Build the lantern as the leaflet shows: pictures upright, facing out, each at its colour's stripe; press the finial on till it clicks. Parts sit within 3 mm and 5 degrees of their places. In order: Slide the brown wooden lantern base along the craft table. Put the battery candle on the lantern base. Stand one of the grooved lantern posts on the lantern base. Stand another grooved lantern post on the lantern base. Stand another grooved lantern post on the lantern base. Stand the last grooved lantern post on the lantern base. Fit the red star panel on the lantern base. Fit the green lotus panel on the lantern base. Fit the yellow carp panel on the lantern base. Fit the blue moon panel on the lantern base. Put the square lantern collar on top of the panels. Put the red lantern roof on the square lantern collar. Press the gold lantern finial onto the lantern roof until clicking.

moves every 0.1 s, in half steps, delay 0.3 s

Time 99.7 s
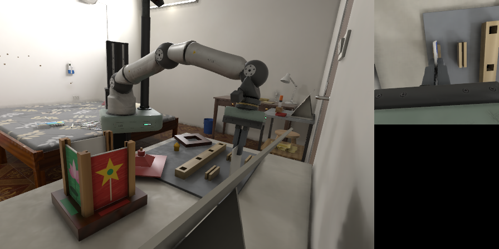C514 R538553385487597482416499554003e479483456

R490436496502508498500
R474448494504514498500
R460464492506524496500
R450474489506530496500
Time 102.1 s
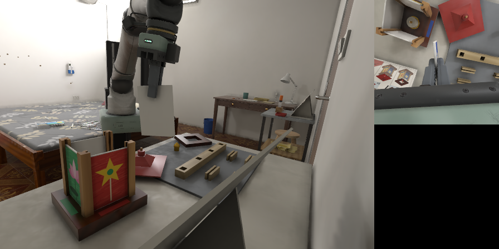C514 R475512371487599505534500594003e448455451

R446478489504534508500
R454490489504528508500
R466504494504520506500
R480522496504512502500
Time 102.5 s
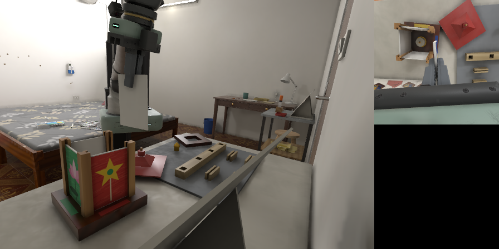C514 R463507368484598511558500582003e444459447

R492532498
R500524500
hold
hold
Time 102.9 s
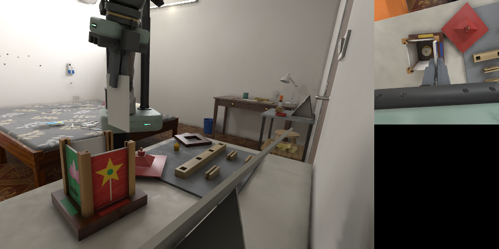C514 R458511367483597516566499575003e443461444

hold
R500504500
R500508500500502500500
R500510500
R500510500
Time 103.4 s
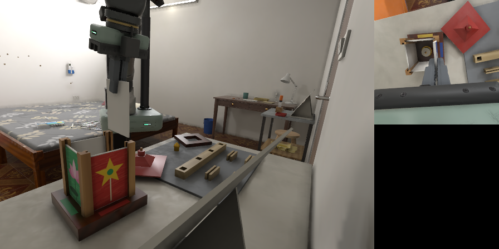C514 R458512367483597515566499576003e443460445

R500514500
R500518500
R500512500
R500504500
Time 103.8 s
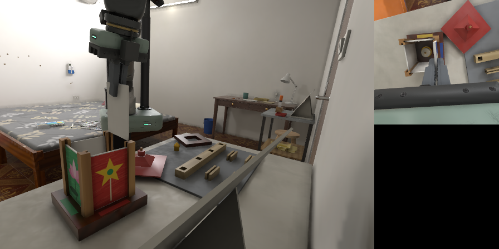C514 R458514367483597516566499575003e443460445

hold
hold
R500520500
R500542500e510502504
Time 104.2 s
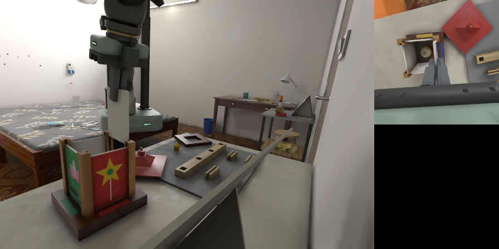C514 R458516367483597516566499575003e443460445

R500558500
R500566502
R500572502498500500500
R500572500
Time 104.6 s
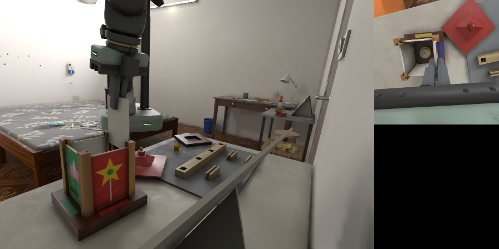C514 R458524367483597516566499575003e444461445

R500568500
R500564500
R500548500
R500532500500500500519
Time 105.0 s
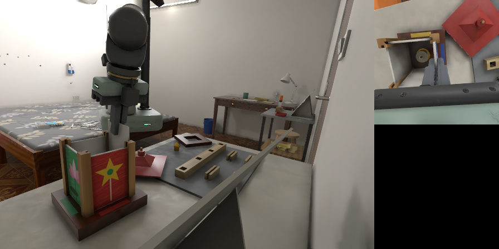C514 R458540367483597515566500575003e446463444

R500514500
R500504500
hold
R500496500
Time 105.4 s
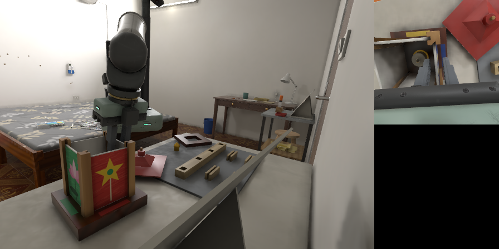C514 R458548367483597515566500575022e446465442

R500476500
R500454500
R502440504502496500500
R504442510502492502500
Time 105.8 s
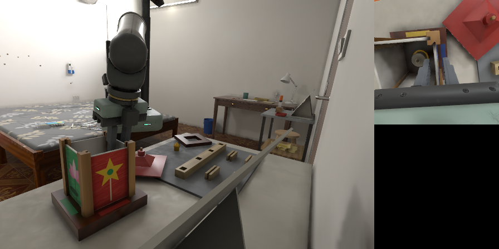C514 R458546367483597515566500575022e446465443

R510466524502484504500
R516490538504476504500
R521506546504470506500
R525512550504466508500
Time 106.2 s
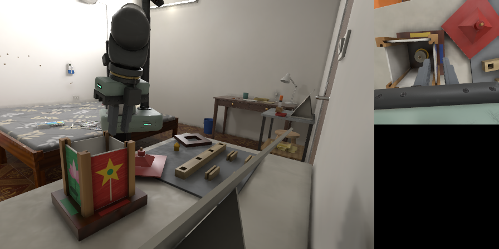C514 R459535370481597515561500579022e446460446

R527514554504464508500
R525514554504464508500
R523512552504464508500
R525512552504464508500
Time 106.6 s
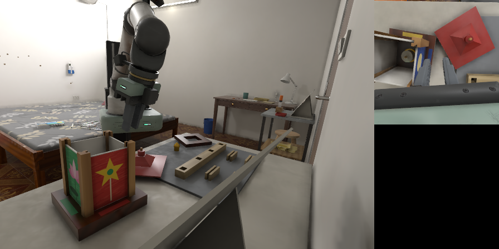C514 R464537381472595512539500592022e450453454

R525514552502464508500
R525514552500466508534
R525512550500466508500
R525512550500464508500
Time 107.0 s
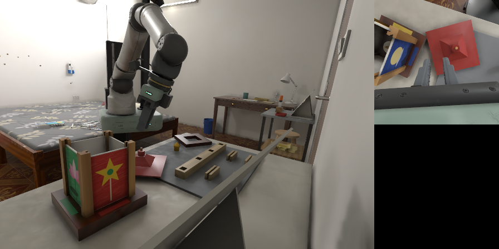C514 R470540392464593505512500599022e453448463

R527514552500464508500
R527514552500464508500
R527514550500464508500
R527512550498464508500
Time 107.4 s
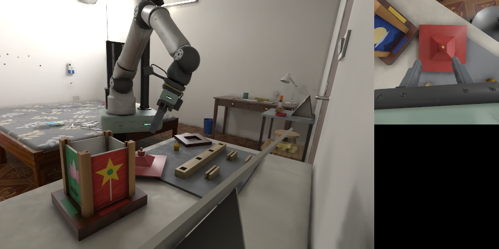C514 R475543404459591494485500599056e455443471

R527512550496464508500
R527512550496466506500
R527514550498466506500e512490540
R527514550496464508500
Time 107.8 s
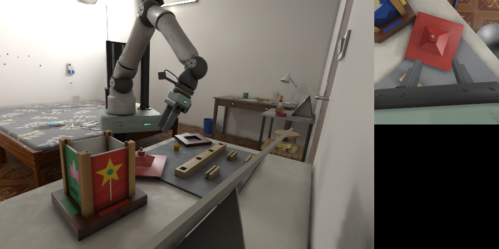C514 R482546415457588480458500591056e458440479

R529512550494464506500
R529512548496464506500
R529514548496466506500
R531514550494466506500
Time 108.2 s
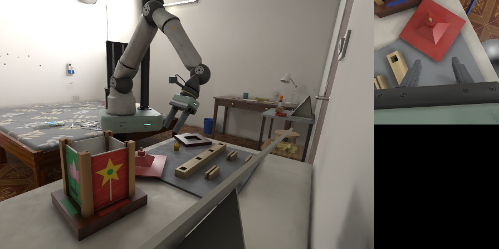C514 R488549426460585466435500576056e460438488

R531512550494464504500
R531512550494464504500
R531514550492464504500
R531514550492464504500
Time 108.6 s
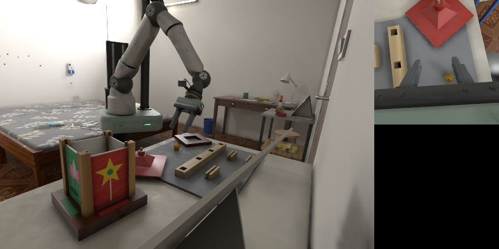C514 R495552437467582453417499556056e462437495

R531514550494464502500
R533514552494464502500
R533512552492464502500
R533512552492464500500
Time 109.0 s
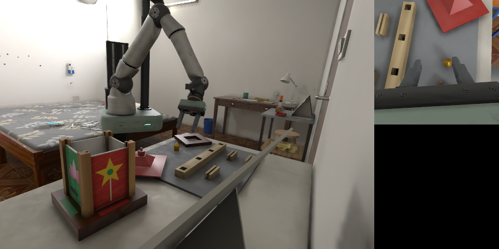C514 R502555448480578441405500531056e464436502

R533514552492466500500
R535514552492466500500
R535512554492464500500
R533512554492464500500
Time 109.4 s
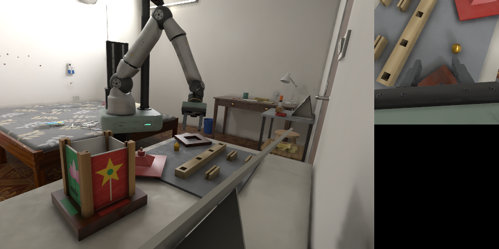C514 R509558460497574433400500504056e466437509

R533514554492464498500
R533514552492464498500
R531514550494468498500
R526516542494474496500
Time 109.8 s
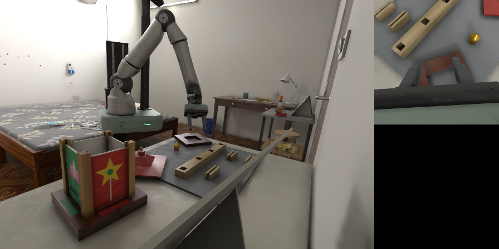C514 R517561472516570430403500477056e469438515

R516526528496482498500
R510534514498490500500
R506522504
hold
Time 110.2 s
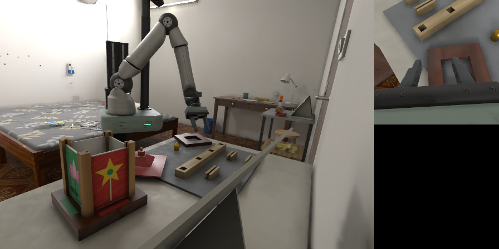C514 R522565481531566432409500458056e473441520

R498500500
hold
R500502500
R500514500
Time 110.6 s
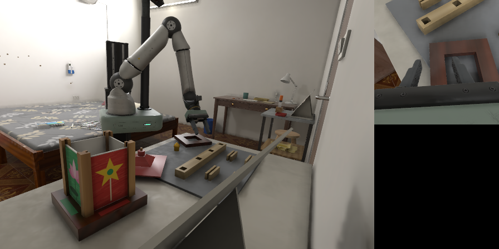C514 R523568481532566432410499457056e475443520

R500528498
R500532498
R498528500
R498516500
hold
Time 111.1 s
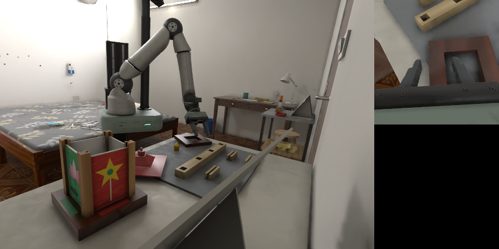C514 R523572481532566432410499457056e479447520

hold
R500500500500500500460
R500500500500500500460
R500500500500498500460
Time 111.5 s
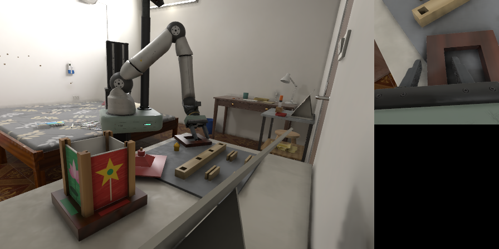C514 R523575481532566432410499457056e481449520

R500500500500498500490
R500496500500500500490
R500476500500502500490e482480506
R498452498e460462504
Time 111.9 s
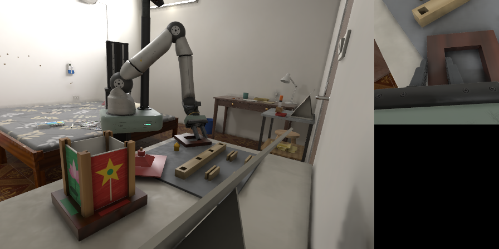C514 R523575481533566432410500456032e481449520

R494426488500502500500e438446495
R488410472500506500500
R477414450500512500500
R469430430500518500500
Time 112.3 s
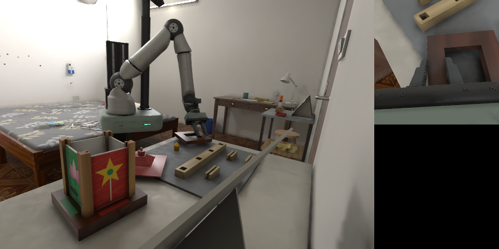C514 R523568481532566432410500457032e473441520

R463450414500522500500
R457466405498522502500
R455474401498524502500
R455476401500524500500
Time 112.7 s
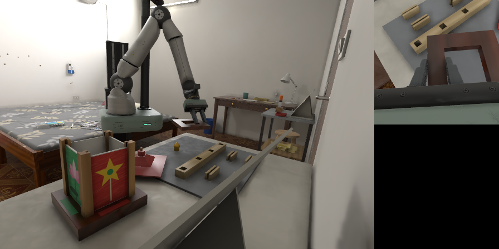C514 R517550468525566430406501467032e458432515

R453478403500524500500
R453480403498524500500
R455478403498524500500
R455478403500524502500
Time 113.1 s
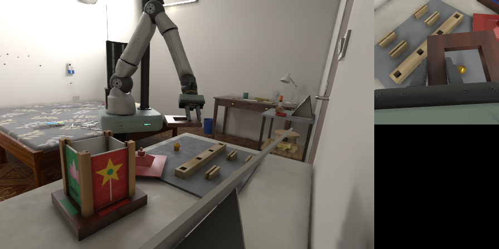C514 R507545447512567426401500484032e454430508

R455478405500524502500
R455478403498524500500
R453478403498524500500
R453478405500524500500
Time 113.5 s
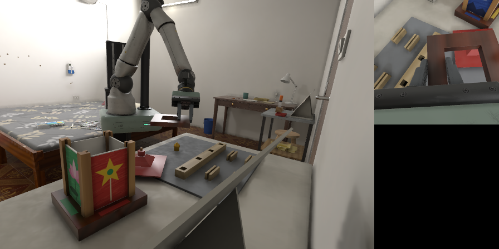C514 R497540425498566425400500502032e453430501

R455478405500524500500
R455478405500524502500
R455478405500524502500
R455478405498524500500
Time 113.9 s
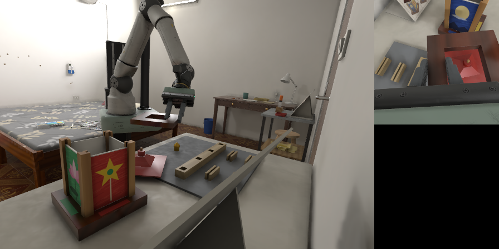C514 R486536404484566427402500521032e454433493

R455478405498524500500
R455476405500524500500
R455476405500524500500
R455478405498524502500
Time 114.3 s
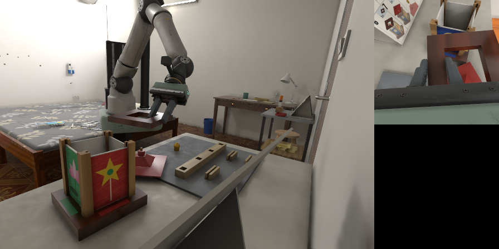C514 R476531383471566431408500539032e455437482

R455480407498522502500
R457484409500522500500
R463508426500520500500
R475536444498514500500
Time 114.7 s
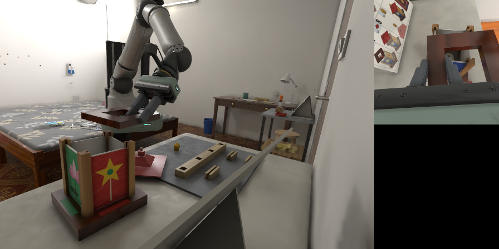C514 R466526362458566438417499556032e456445468

R488546470
R494542490
R500524500500500502500
hold
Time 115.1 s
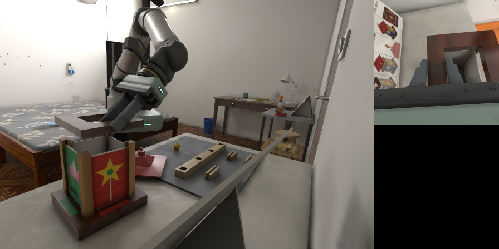C514 R459530347450566444425500566032e457456456

hold
hold
R500502504
R500504504500502500500
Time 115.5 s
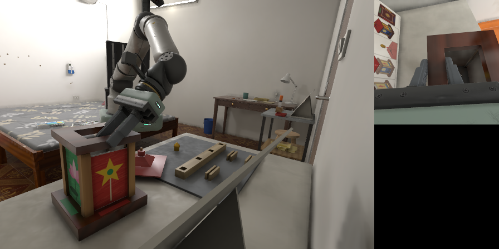C514 R459535346450565443425500566032e458457456

hold
hold
R500500502
R500504502
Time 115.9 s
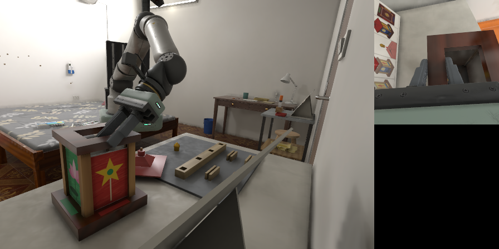C514 R459535347450566444425500567032e458458456

R500514500
R500520500
R500514500
hold
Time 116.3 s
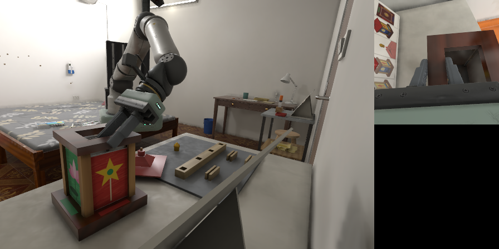C514 R459536347450566444425500567032e459458455

hold
hold
R500502500500500500518
hold
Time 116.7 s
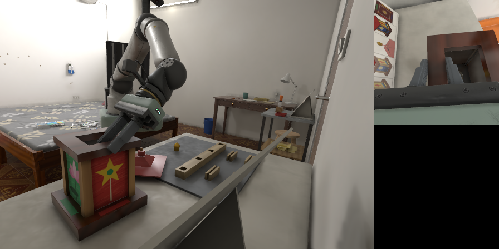C514 R459538347450566444425500567032e459459455

hold
hold
R500488500
R500468500
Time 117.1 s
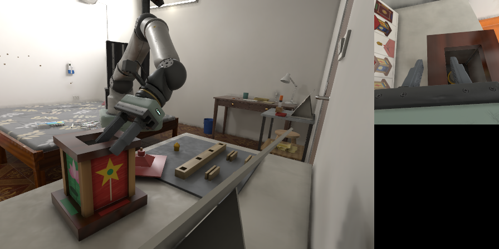C514 R459539347450566444425500567050e459459455

R500448508
R502436520
R504448540500502500500
R505476564500504500500e503460550
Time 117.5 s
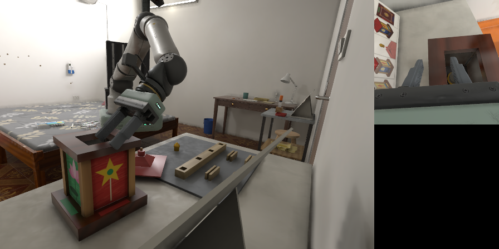C514 R459532347450566444425500567050e458456457

R507502584500504500496
R507516592500504500500
R505524594502504502500
R507528594502504502500
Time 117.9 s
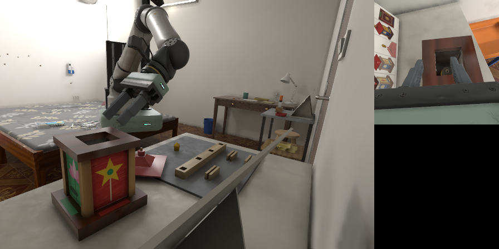C514 R460526361449566444426500568050e457447467

R507528596500506500500
R507530594
R507538590500504500500
R505550582502504500500
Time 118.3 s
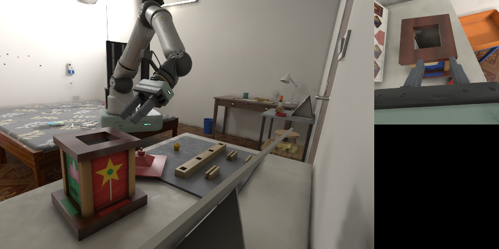C514 R462532382447566446429500570046e458441478

R505564566502504500500
R503576546
R502574526
R500556512
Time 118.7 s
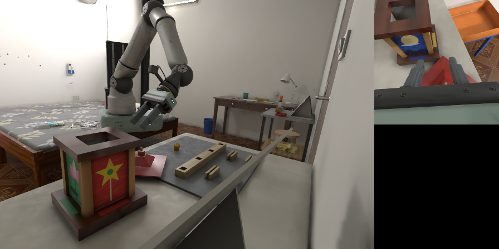C514 R463542399446566447430500572046e461440484

R500534504
hold
hold
R500500500
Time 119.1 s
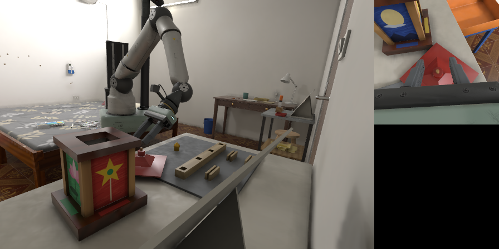C514 R463555403446566448431500572046e468445483

hold
R500510500
R500528500
R500540498
R500540498
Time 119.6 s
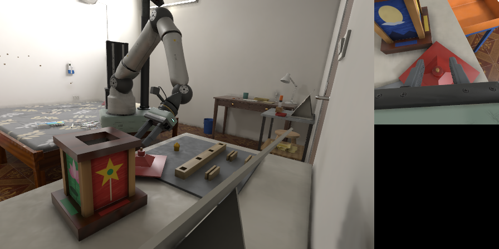C514 R463555403446566448431500572046e468446482

R500528500
R500512500
R500502500
R500500500500500500460
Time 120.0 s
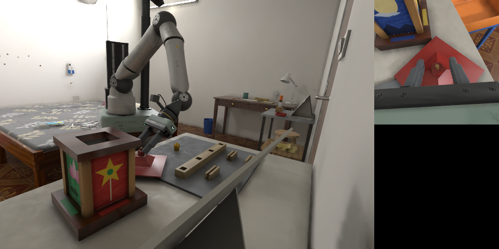C514 R463563403446566448431500572046e473451480

R500500500500500500460
R500500500500500500464
hold
R500496500
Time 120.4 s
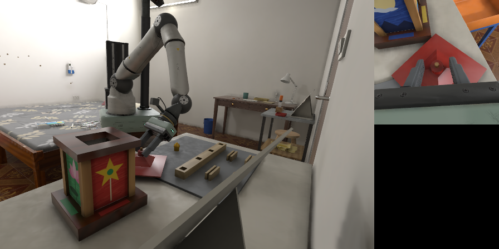C514 R463564403446566448431500572023e473451480

R500478500
R500452500
R500424500
R500406500
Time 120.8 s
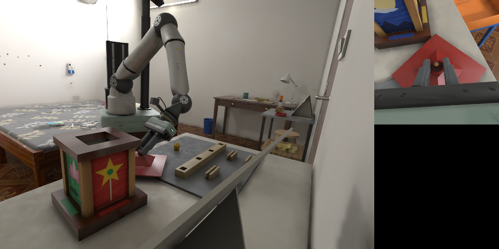C514 R463562403446566448431500572023e472450480

R500396498
R500396496
R498396490500496502500
R496396480500490502500
